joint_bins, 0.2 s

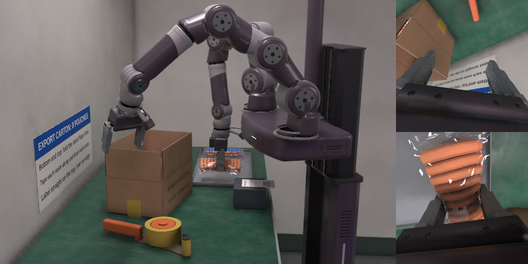R joints 50 5 78 105 -1 -9 -35, 172 -322 69, 1 0 -100, 25 97 0, 60. L joints 0 37 9 85 -147 -44 92, 562 107 283, 17 -38 -91, 90 43 -1, 94. Torso joints 761. Base. Camera 582 1532 658, -16 -96 -23, -99 17 0

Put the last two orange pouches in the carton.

125 112 92 170 133 140 99 163 128 122 142 119 127 127 129 255 130 128 128 128
